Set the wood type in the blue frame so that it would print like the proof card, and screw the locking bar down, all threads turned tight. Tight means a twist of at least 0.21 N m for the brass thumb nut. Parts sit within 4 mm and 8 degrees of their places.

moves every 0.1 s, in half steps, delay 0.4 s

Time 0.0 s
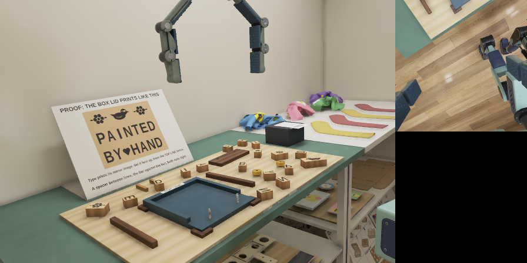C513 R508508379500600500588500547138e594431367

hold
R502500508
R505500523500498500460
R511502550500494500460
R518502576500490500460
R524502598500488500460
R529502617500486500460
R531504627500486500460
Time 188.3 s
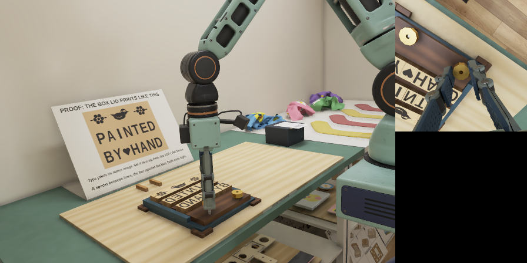C513 R500575421500600500504500400027e562445437

R500498500
hold
hold
hold
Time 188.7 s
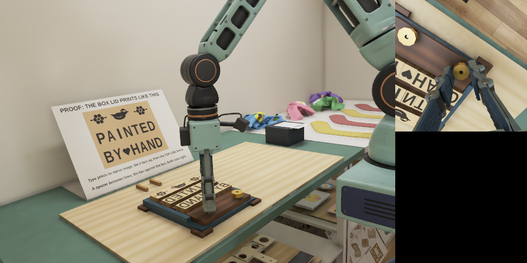C513 R500576421500600500504500400027e561445437

hold
hold
hold
R500498500
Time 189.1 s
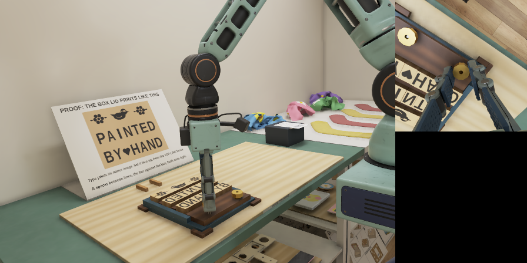C513 R500576421499600500504500400027e561445437

R501496499
R503496497
R503498497
R501500499
R500502500
R500504500
R500506500
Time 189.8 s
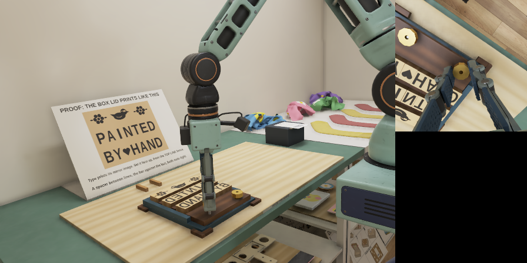C513 R501576420499600500504500400027e562445436

R500510500
R500500500
hold
hold
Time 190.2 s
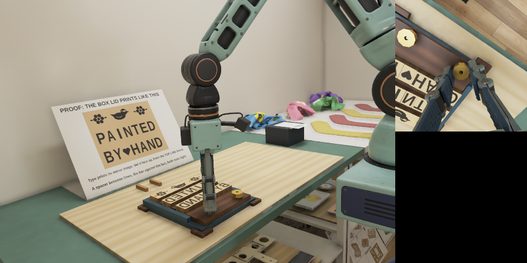C513 R501576420499600500504500400027e561445437

hold
hold
hold
hold
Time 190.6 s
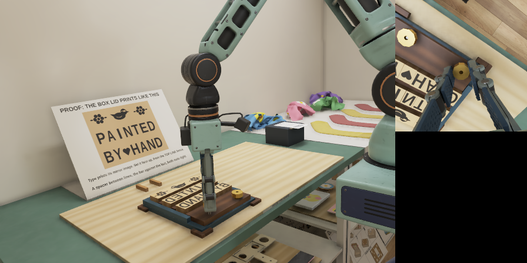C513 R501576420499600500504500400027e561445437

R500502500
hold
R500504500
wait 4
R501504499
hold
R499502499
hold
R499504499
R499504501
hold
R500504503
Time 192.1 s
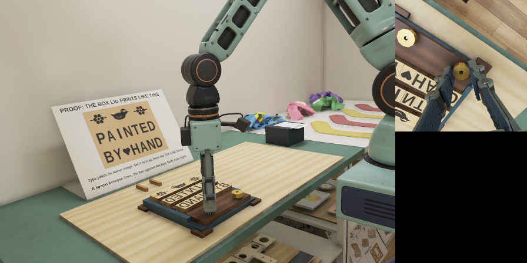C513 R501576420500600500504500400027e561445437

R501502504
hold
R503502500
R501502499
R501504499
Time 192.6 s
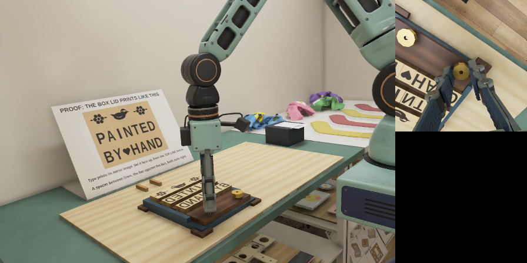C513 R501576420499600500504500400027e561445437

hold
R503504500
R500504500
hold
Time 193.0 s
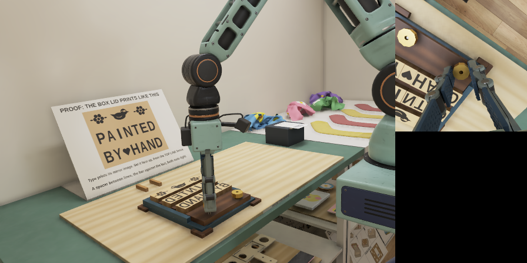C513 R501576420499600500504500400027e561445437

R500502500
R500502500
R500504500
hold
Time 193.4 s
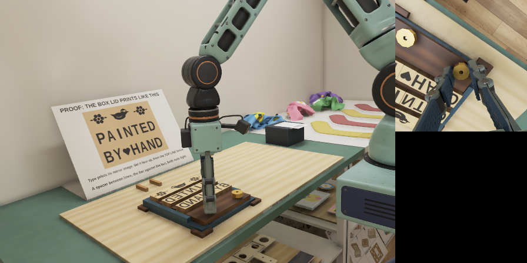C513 R501578420499600500504500400027e561445437

R500502500
R500504500
hold
R500504500
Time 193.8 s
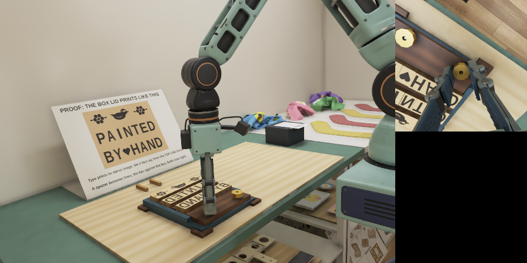C513 R501578420499600500504500400027e560446437

R500506500
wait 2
R500504500
hold
R500500500
hold
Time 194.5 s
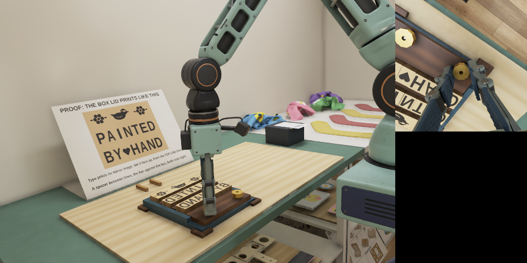C513 R501578420499600500504500400027e560446437

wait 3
R500502500500548500500
R500502500500594500500
R500502500500612500500
R500502500499612501500
R500502500499612501500
R500502500499612499500
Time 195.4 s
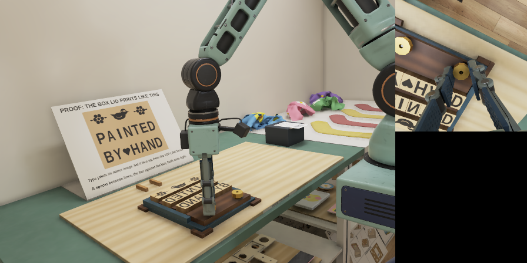C513 R501578420499600500470500405027e560445434

R500502500499612499500
R500502500500610500500
R501502501500614500500
R501502501499614501500
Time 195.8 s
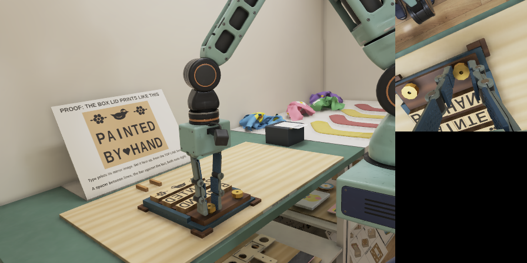C513 R501578420500600500408500460027e559443427

R501502501500614500500
R501502501500614500500
R500502500500612500500
R500502500499610501504
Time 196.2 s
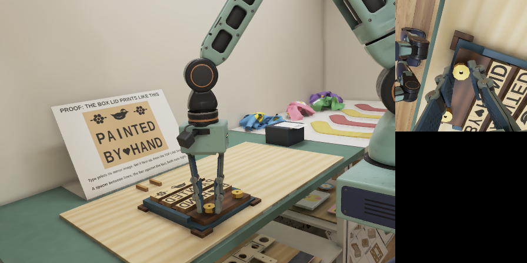C513 R501578420500600500405500532027e558442423

R500502500499612501500
R500502500500614500500
R500502500500612500500e493502467
R499502501499612501500
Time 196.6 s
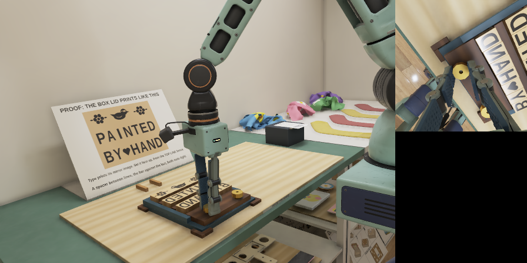C513 R501579420500600500462500592025e558442417

R500502503499614501500
R500502503499612501500
R500502503500612500500
R500502503500612500500
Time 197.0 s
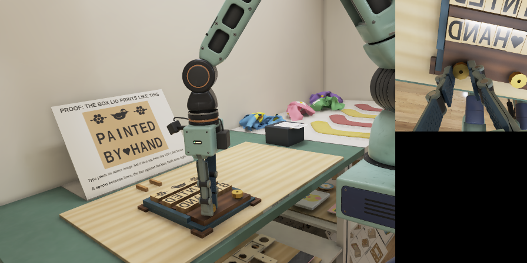C513 R501579420500600500554500584025e557442409

R500502503500612500500
R501502504500612500500
R503502503500614500500
R503502503500614500500
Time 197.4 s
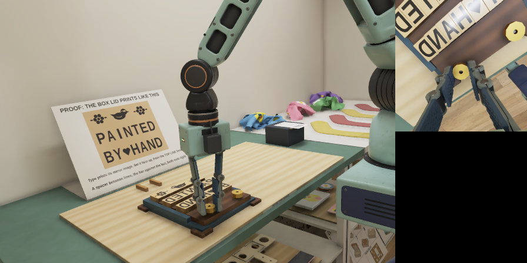C513 R500579420500600500597500526025e556442405

R503502503500614500500e494510460
R503502503500614500500
R503502503500612500500
R503502503500612500500
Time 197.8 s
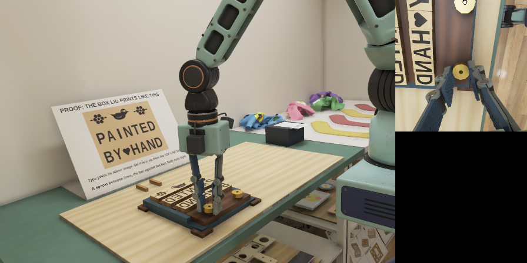C513 R500579420500600500577500436025e555444397

R504502501501614499500
R504504501501606499500e489524443
R504502501500564500500e490522453
R504502501501522499511
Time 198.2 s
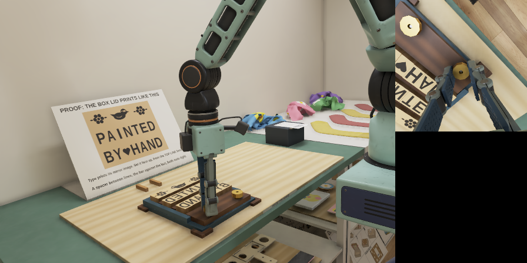C513 R500579420499600500513500401025e554445391

hold
R501502501
hold
hold
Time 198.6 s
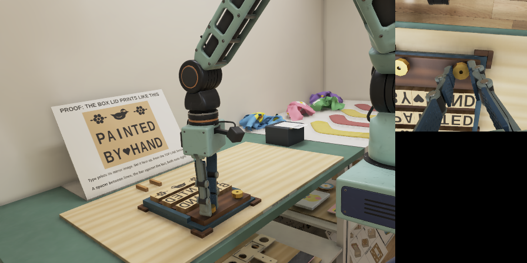C513 R500579420499600500454499411026e553449381

hold
R500498500500452500500
R500498500500404500500
R500498500499388499500
R500500500501388499500
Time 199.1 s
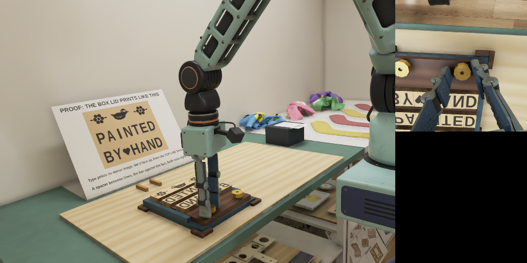C513 R501579421500600501454500411037e552450380

R500500500500388500500
R501498499500384500500
R500498500500386500500
R500500500501386499500
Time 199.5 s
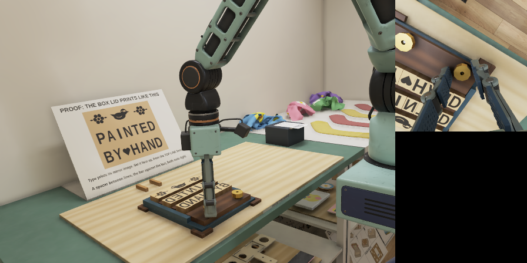C513 R501579420500600500519500402037e554446389

R499500501501384499500
R499500499500386500500
R500500500500386500500
R500500500501386499500
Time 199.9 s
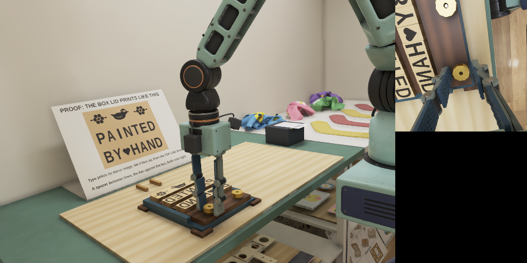C513 R501579420499600500587501450036e555443397

R500500500501388499500
R500500500500386500500
R500500500499386499500e503498523
R500500500501388499500
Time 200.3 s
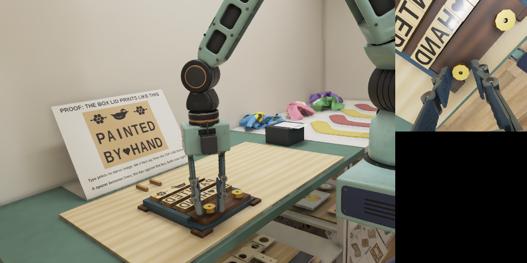C513 R501579420499600500597501525037e556442403

R500500500501384499500
R500500500501384499500
R500500500500386500500
R500500500500386500500
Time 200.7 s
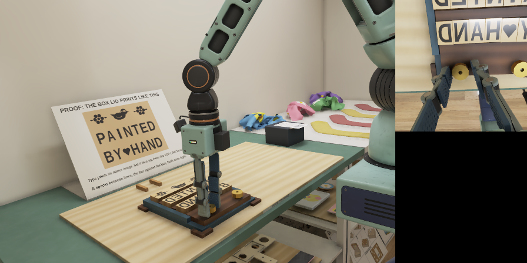C513 R501579421499600500536500593037e557442409

R500500500501388499500
R499500499501388499500
R500500500500386500500
R500500500500384500500
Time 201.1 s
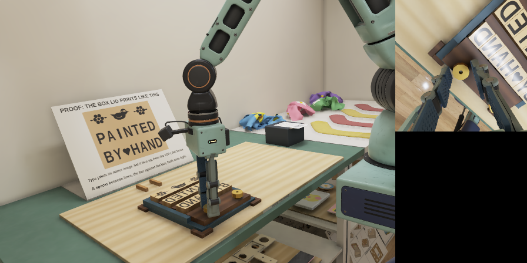C513 R501579420499600500461499592037e557442414

R500500500500386500500
R500500500500388500500
R500500500500386500500e503504523
R500500500503386500500
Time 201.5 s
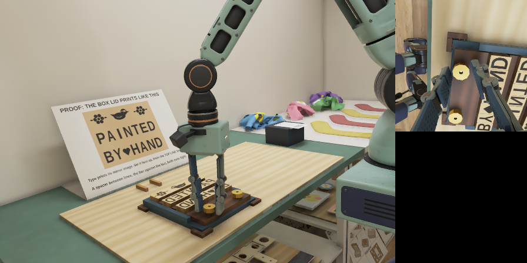C513 R501579421500600500402500519037e558442422

R500500500503388500500
R500500500500386500500
R500500500500386500500
R500500500500394500500e503518557
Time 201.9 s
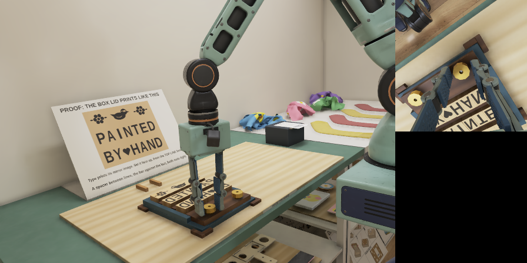C513 R501579421500600500415500447036e559443426

R500500500500434500500
hold
R500500497500498500500
hold
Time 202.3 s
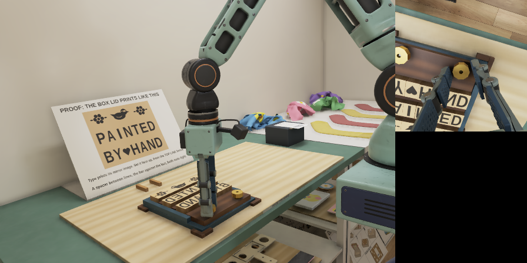C513 R501579420499600500485500401037e559445433

R501500501500500500484
hold
hold
hold
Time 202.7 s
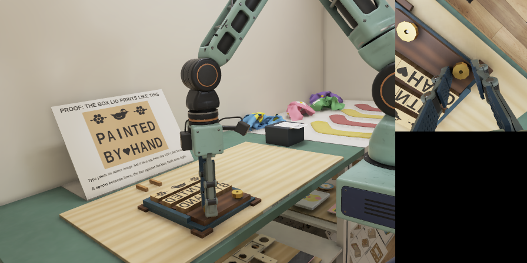C513 R501579420499600500514500401037e560446439

R500500500500508500500
R500502500500548500492
R500502500499592499500
R500502500499610499500
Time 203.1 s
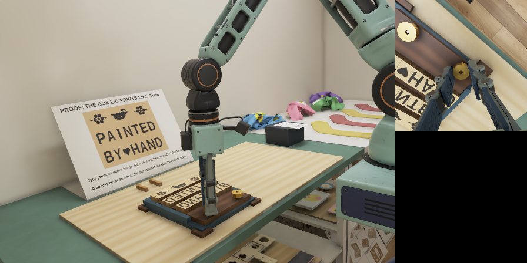C513 R501579420499600500515500401027e560446439

R500502500500614500500
R500502500500614500500
R500502500500614500500
R500502500500614500500
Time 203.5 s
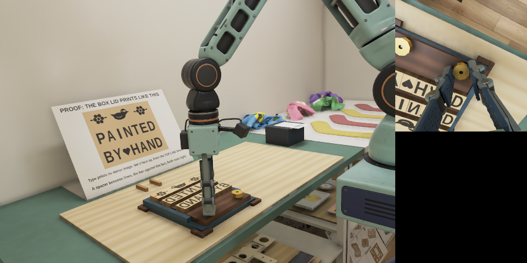C513 R501579420500600500469500405026e559445434

R500502500500614500500
R500502500499616501500
R500502500499614501500
R500502500500614500500
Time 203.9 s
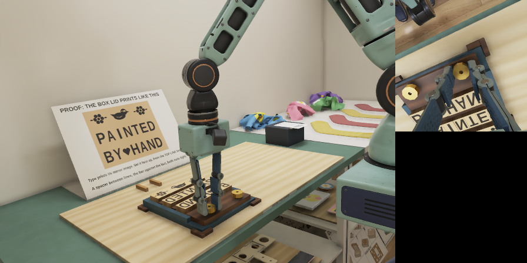C513 R501579420500600500408500461026e559443427

R500502500500612500500
R501502501500612500500
R501502501500614500500
R501502501499614499500
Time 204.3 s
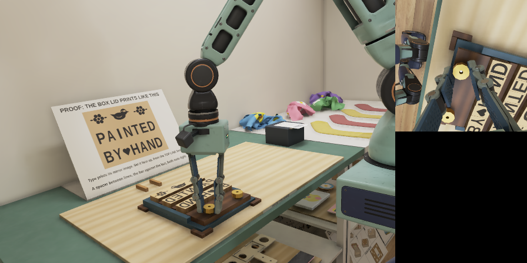C513 R501579420499600500411499546026e558442420

R501502501497616500500
R501502501500614500500
R501502501500614500500
R501502501500614500500
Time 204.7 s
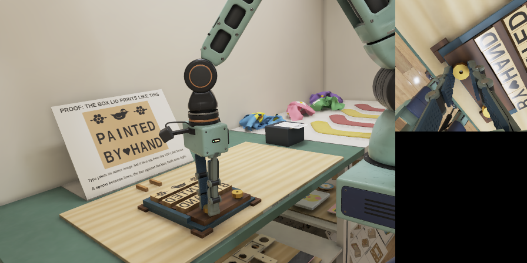C513 R500579420499600500477499597026e557442415

R501502501500614500500
R501502501500614500500
R501502501500616500500
R501502501500616500500
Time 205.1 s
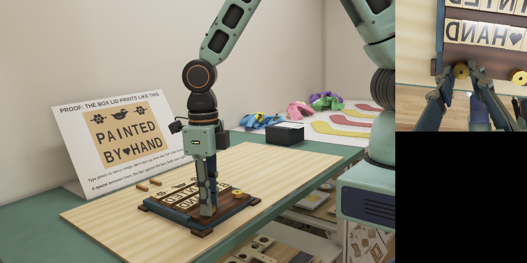C513 R500579420499600500550500587026e557442410

R501502501500614500500
R501502501500614500500
R501502501500616500500e494508460
R501502501500612500500
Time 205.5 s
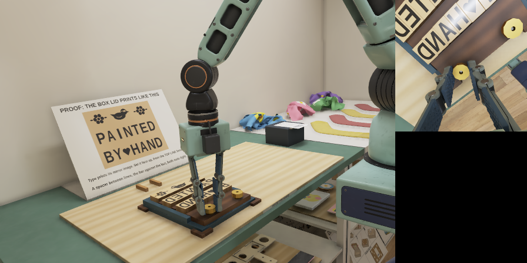C513 R500579420500600500600500508026e556443403

R500502500501614501505
R500502500501616501504
R500502500500614500500
R500502500500614500500
